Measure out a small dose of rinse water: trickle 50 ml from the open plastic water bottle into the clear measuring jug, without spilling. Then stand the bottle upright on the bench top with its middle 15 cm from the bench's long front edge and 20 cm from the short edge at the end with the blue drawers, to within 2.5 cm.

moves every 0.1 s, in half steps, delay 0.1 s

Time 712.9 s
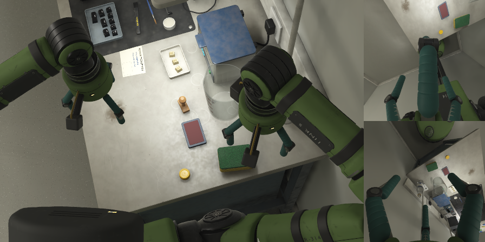C564 R515709339500600500403500475102e558671288 L437715363500600500597500526102e379674326

hold
R499504504499502502500
R498508508501504504500
R496520515502510509500
R493532525503516513500
R492548537505524520500
R490560547508530525500e525542509
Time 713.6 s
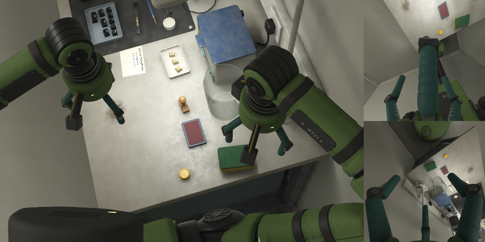C564 R514713342495600501402495481102e560674290 L436715362500600500597500525102e379674326

R490568553511534528500e526548503
R492572556513536528500e524546496
R492570554513536528500e523544492
R493570552513536528500e519538484
R495568550515536531500e512530478
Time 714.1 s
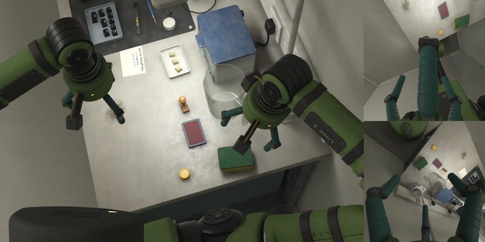C564 R512727354476596512403475504102e565684289 L437715363500600500597500525102e379674326

R498568547515536531500
R501566544515536531500
R504564540513536530500
R507560537511536530500
R509558536510538532500
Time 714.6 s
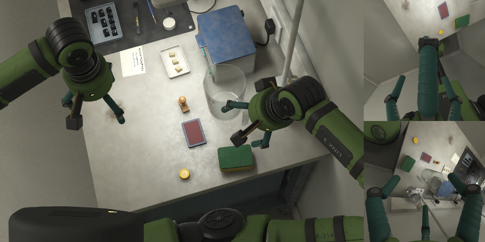C564 R511742363460587529416453525102e567688285 L437715363500600500597500525102e379674326

R510556532510538532500
R511556530508538531500
R513554528509538529500
R516554527509538529500
R516554525509538529500
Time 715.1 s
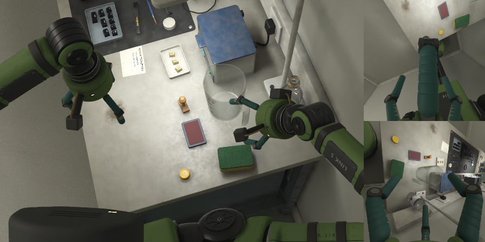C564 R514754370452574547439434543102e567690282 L437715363500600500597500525102e379674326

R517552523509538529500
R517548523507540527500
R518548519507540527500
R518546517507540527500
R519544515510540525500
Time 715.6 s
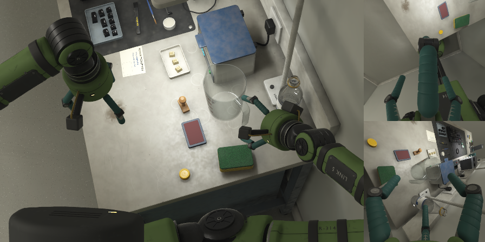C564 R517764375453562563465422551102e568692285 L437715363500600500597500525102e379674326

R521542514510540523500
R524540510510542523500
R523540508513542522500
R525538509513544522500
R523538506513542520500
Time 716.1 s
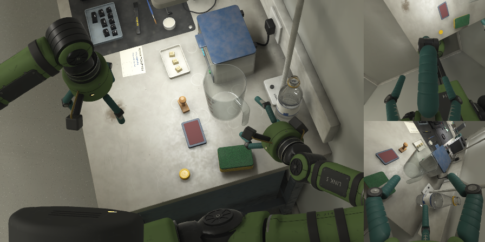C564 R521774378466548581499414551102e569696294 L437715363500600500597500525102e379674326

R525538507513542520500
R525536507516542519500
R525536507518544517500
R526534505519544515500
R524534504521542516500
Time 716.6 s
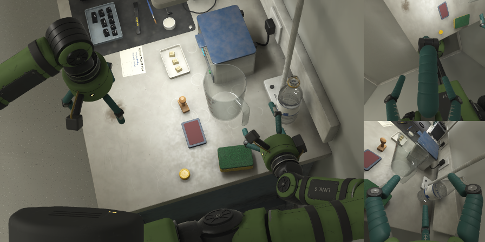C564 R526782379487535593526411537102e570709304 L437715363500600500597500525102e379674326

R526532503522542512500
R526532503524542510500
R527530501525542509500
R527530501525542509500
R527530499525542509500
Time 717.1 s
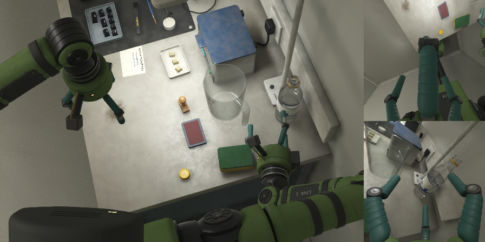C564 R532789380514519597542410511102e567726315 L437715363500600500597500525102e379674326

R525530498525542507500
R523526498523540506500e459572545
R521524499522534504500
R517518498516526502500
R511512499512518501500
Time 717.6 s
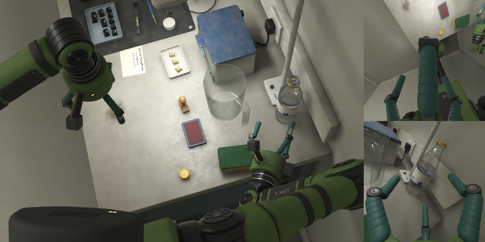C564 R537795379540503592545412484102e559740324 L437715363500600500597500525102e379674326

R507506498506512502500
R502502501504506501500
hold
hold
hold
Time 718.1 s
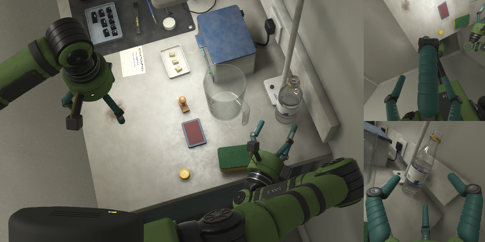C564 R538796379546500589545414477102e557743325 L437715363500600500597500525102e379674326

R505502505
R509504513
R517508529
R522512543
R529514555
R532516560
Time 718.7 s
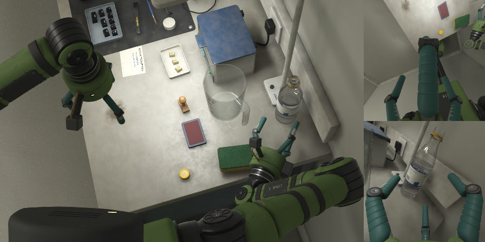C564 R541797384546500589544413477102e557743325 L437715363500600500597500525102e379674326

R530512558
R527510553
R525506548
R523506545
R520506541
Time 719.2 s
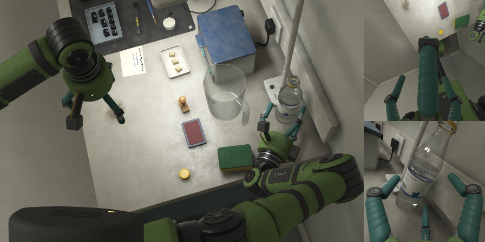C564 R547800396546500589544414477102e556743327 L437715363500600500597500525102e379674326

R517504536
R514502526
R510500517
hold
R501500502
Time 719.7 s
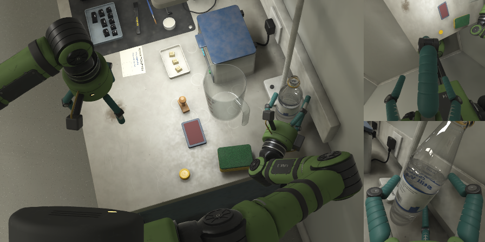C564 R550800403546500589544414477102e555743328 L437715363500600500597500525102e379674326

hold
hold
R500500500500500500479
hold
hold
hold
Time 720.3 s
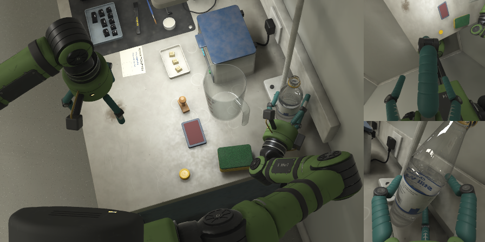C564 R550800403546500589545414477086e555743328 L436715363500600500597500525102e379674326

hold
hold
R502498501
R500492500
R498476499
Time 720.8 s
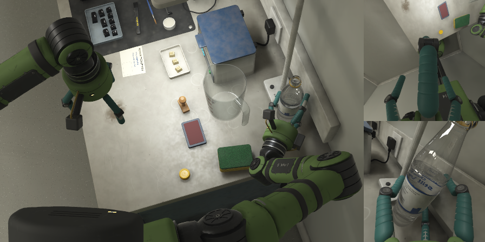C564 R550800403546500589545414477084e555742328 L436715363500600500597500525102e379674326

R494456498
R492432498
R486412496
R485402496
R485404496
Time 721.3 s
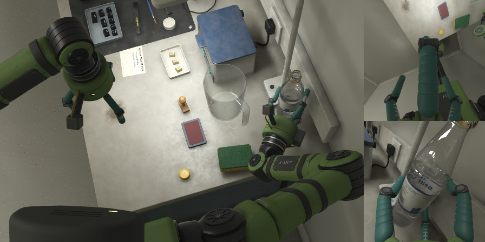C564 R549789402546501589545413477084e560734325 L437715363500600500597500525102e379674326

R488420497
R492442498
R494464500
hold
R498492499
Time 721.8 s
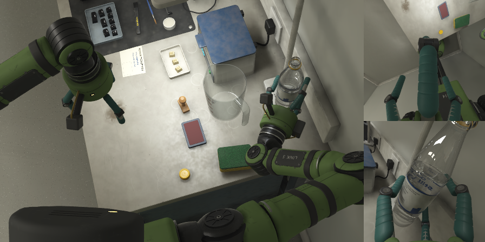C564 R547776402546500589545413477084e563729322 L437715363500600500597500525102e379674326

hold
hold
hold
R494494498501498502500
R486488496
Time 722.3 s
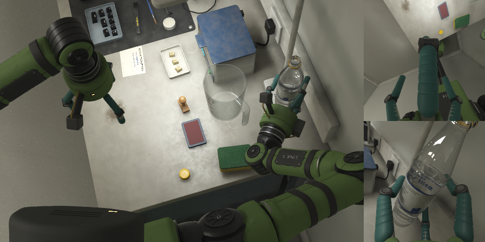C564 R546775402546500589545413477084e563728322 L437715363500600500597500525102e379674326

R473476493504496507500
R461462490505494512500
R443446487509490519500
R427436485510486523500
R413438483513484530500
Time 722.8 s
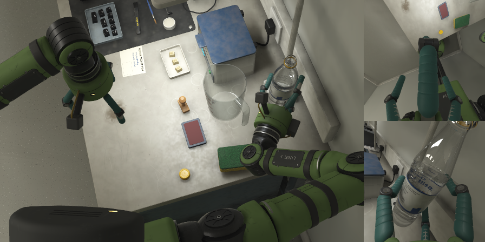C564 R541770400543501590551417477084e564727321 L437715363500600500597500525102e379674326

R403446485514482535500
R402462489514482541500
R403476493514482541500e481518532
R408490496514484543500
R412498497514484543500
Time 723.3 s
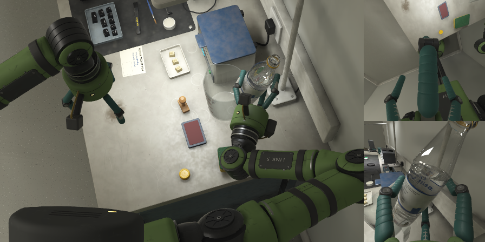C564 R519760397530502595575438478084e562728325 L437715363500600500597500525102e379674326

R414506498512484542500
R418512499510482542500
R419516501508482541500
R422520504506480541500
R424524507504480538500
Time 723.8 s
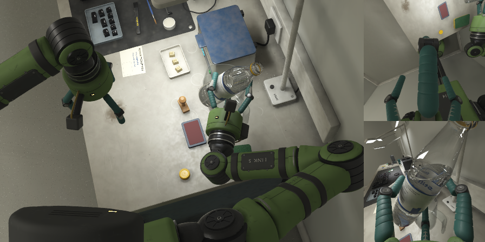C564 R501762397517502598593466484084e555736332 L437715363500600500597500525102e379674326

R428528508504478538500
R431534509502478538500
R433536509501476535500
R437540510500474533500
R439542511498472532500
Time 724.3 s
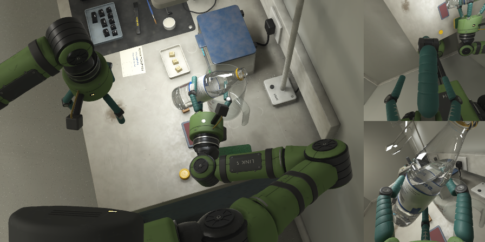C564 R486769399501502600600493500084e550743335 L437715363500600500597500525102e379674326

R443544514498472532500
R445546514496472532500
R449544513497474528500e483514510
R451538512497476526500
R458532510498480522500
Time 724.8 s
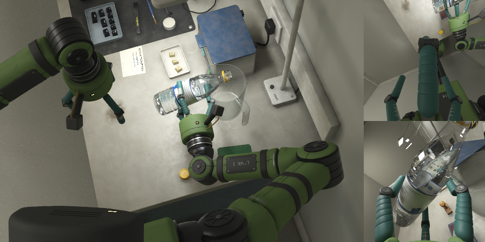C564 R474778402480502598597516519084e547746336 L437715363500600500597500525102e379674326

R467524508499482518500
R478518505499488512500
R487510503500492508500
R492504500
hold
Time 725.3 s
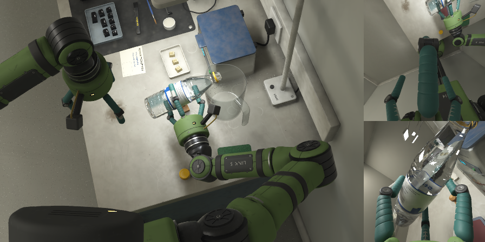C564 R469783404470500595592526529084e545748337 L437715363500600500597500525102e379674326

R498498499
hold
hold
R500498500499500502500
hold
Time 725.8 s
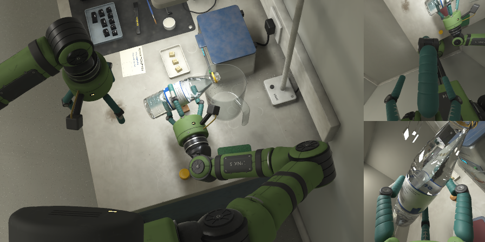C564 R468783404470500595592527529084e545749337 L437715363500600500597500525102e379674326

hold
hold
hold
hold
hold
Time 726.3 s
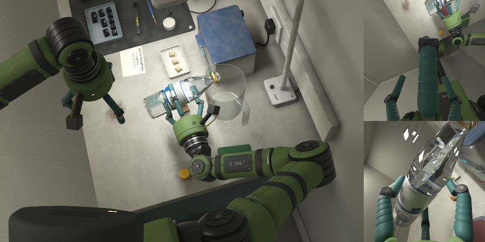C564 R468783404470500595592527529084e545749337 L437715363500600500597500525102e379674326

hold
hold
hold
hold
hold
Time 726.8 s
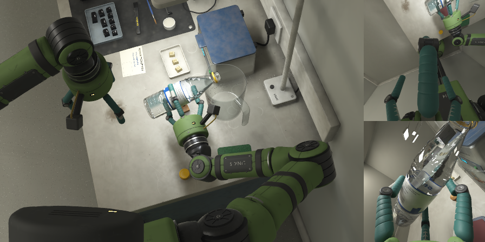C564 R468783404470500595592527529084e545749337 L437715363500600500597500525102e379674326

hold
hold
hold
hold
hold
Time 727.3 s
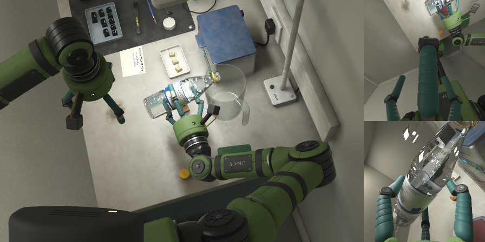C564 R468783404470500595592527529084e545749337 L437715363500600500597500525102e379674326

hold
hold
hold
hold
hold
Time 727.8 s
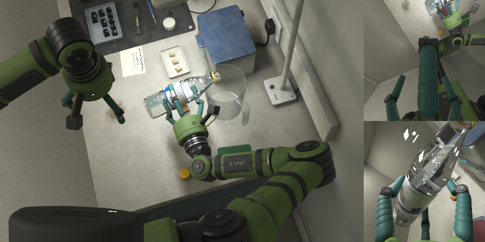C564 R468783404470500595592527529084e545749337 L437715363500600500597500525102e379674326

hold
hold
hold
hold
hold
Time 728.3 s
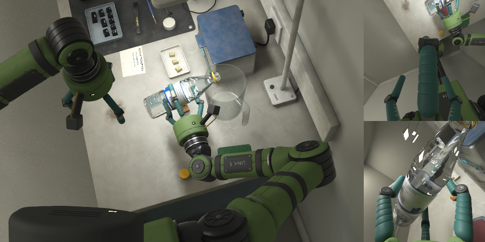C564 R468783404470500595592527529084e545749337 L437715363500600500597500525102e379674326

hold
hold
hold
hold
hold
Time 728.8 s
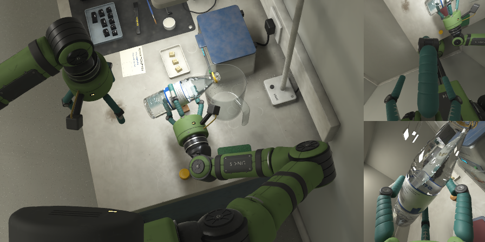C564 R468783404470500595592527529084e545749337 L437715363500600500597500525102e379674326

hold
hold
hold
hold
hold
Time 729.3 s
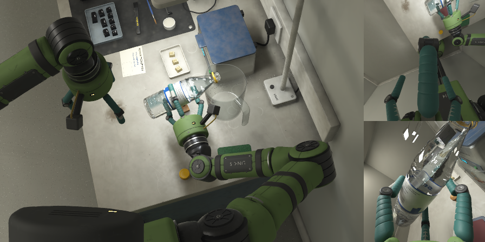C564 R468783404470500595592527529084e545749337 L437715363500600500597500525102e379674326

hold
hold
hold
hold
hold
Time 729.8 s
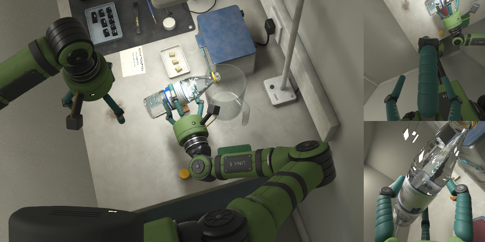C564 R468783404470500595592527529084e545749337 L437715363500600500597500525102e379674326

hold
hold
hold
hold
hold
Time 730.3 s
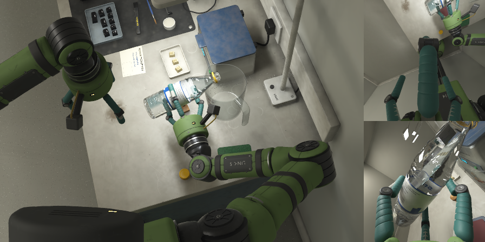C564 R468783404470500595592527529084e545749337 L437715363500600500597500525102e379674326

hold
hold
hold
hold
hold
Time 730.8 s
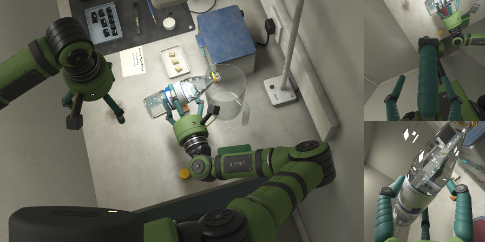C564 R468783404470500595592527529084e545749337 L437715363500600500597500525102e379674326

hold
hold
hold
hold
hold
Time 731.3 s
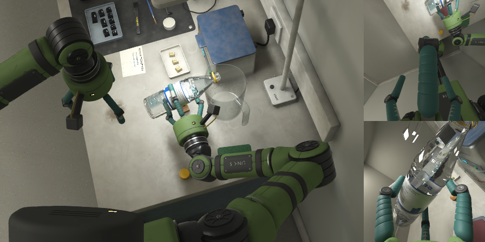C564 R468783404470500595592527529084e545749337 L437715363500600500597500525102e379674326

hold
hold
hold
hold
hold
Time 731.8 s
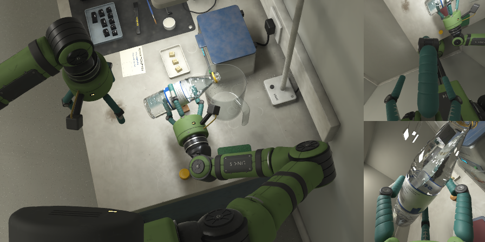C564 R468783404470500595592527529084e545749337 L437715363500600500597500525102e379674326

hold
hold
hold
hold
hold
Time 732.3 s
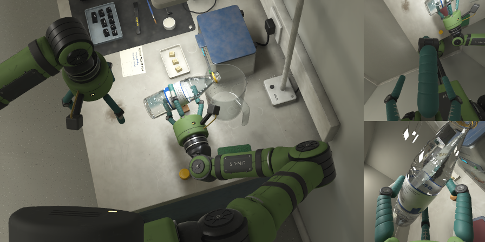C564 R468783404470500595592527529084e545749337 L437715363500600500597500525102e379674326

hold
hold
hold
hold
hold
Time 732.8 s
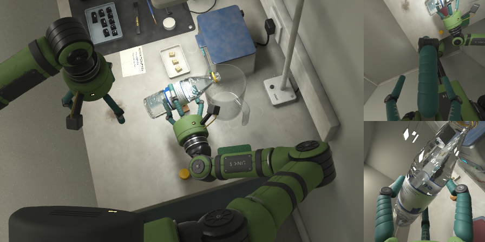C564 R468783404470500595592527529084e545749337 L437715363500600500597500525102e379674326

hold
hold
hold
hold
hold
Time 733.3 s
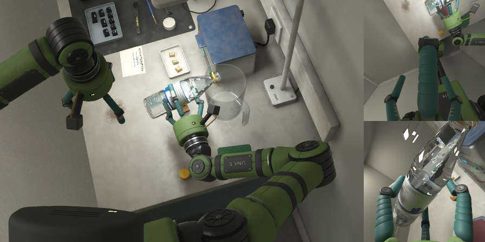C564 R468783404470500595592527529084e545749337 L437715363500600500597500525102e379674326

hold
R501496498499500502500
R499496498499500504500
R498494499498500508500
R498494499497500510500
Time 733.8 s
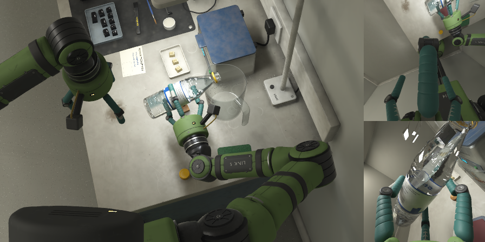C564 R468783404470500595591528529084e545749337 L437715363500600500597500525102e379674326

R498494499497500510500
R499494498498500508500
R499494498498500508500
R498494499498500508500
hold
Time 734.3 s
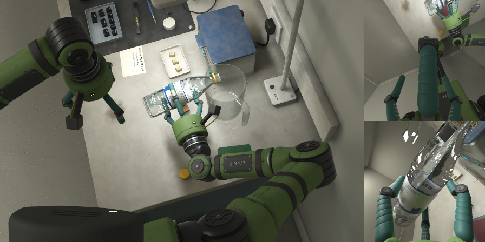C564 R468782403470500595590534529084e545749337 L437715363500600500597500525102e379674326

R500496500
hold
hold
R500498500499500502500
hold
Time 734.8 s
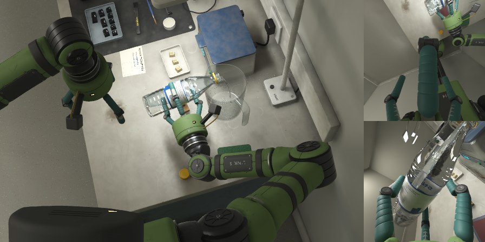C564 R468782404470500595589536528084e545749337 L437715363500600500597500525102e379674326

hold
hold
R501498498
hold
hold
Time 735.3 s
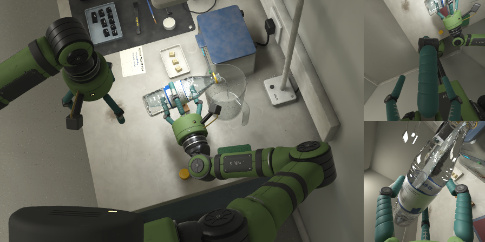C564 R468782404470500595588537528084e545749337 L437715363500600500597500525102e379674326

hold
R500498500499500502500
hold
hold
hold
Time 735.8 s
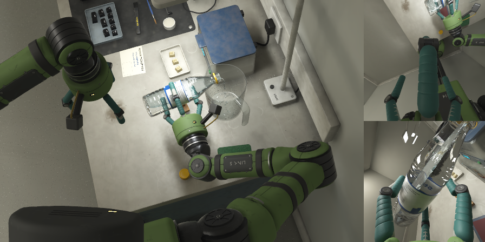C564 R468782404470500595588538528084e545749337 L437715363500600500597500525102e379674326

hold
hold
hold
R499496498499500502500
hold
